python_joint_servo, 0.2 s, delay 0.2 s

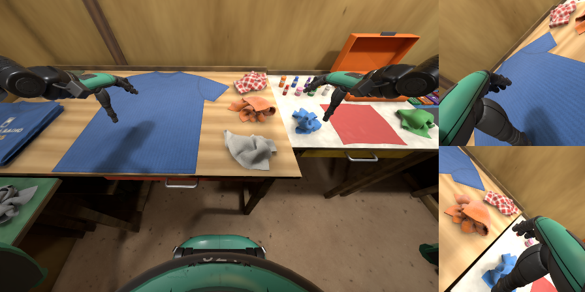R joints 51 85 -43 117 71 -42 20, 531 -314 983, 24 6 -97, 93 28 25, 96, tips 15 -12 123, 21 106 124, 4 106 125, -13 107 122, -28 104 102. L joints 24 77 -13 118 68 -50 16, 528 310 979, 23 -7 -97, -93 29 -24, 96, tips 15 12 123, 21 -106 124, 4 -106 125, -13 -107 122, -28 -104 102. Torso joints 238. Base. Head 0 46. Camera 136 1 1281, 60 0 -80, 0 -100 0
right.servo_j([0.882, 1.492, -0.751, 2.045, 1.239, -0.738, 0.354])
right.gripper.move(0.096)
right.move_thumb(0.015, -0.012, 0.123)
right.move_index(0.021, 0.106, 0.124)
right.move_middle(0.004, 0.106, 0.125)
right.move_ring(-0.013, 0.107, 0.122)
right.move_little(-0.028, 0.104, 0.102)
left.servo_j([0.417, 1.352, -0.222, 2.053, 1.191, -0.866, 0.284])
left.gripper.move(0.096)
left.move_thumb(0.015, 0.012, 0.123)
left.move_index(0.021, -0.106, 0.124)
left.move_middle(0.004, -0.106, 0.125)
left.move_ring(-0.013, -0.107, 0.122)
left.move_little(-0.028, -0.104, 0.102)
torso.move(0.238)
base.move(0.000, 0.000, 0.000)
head.move(0.001, 0.801)

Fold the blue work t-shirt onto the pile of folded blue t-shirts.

right.servo_j([0.881, 1.494, -0.752, 2.042, 1.244, -0.733, 0.350])
left.servo_j([0.423, 1.347, -0.225, 2.054, 1.185, -0.872, 0.287])
base.move(0.022, 0.072, 0.002)
head.move(0.002, 0.800)
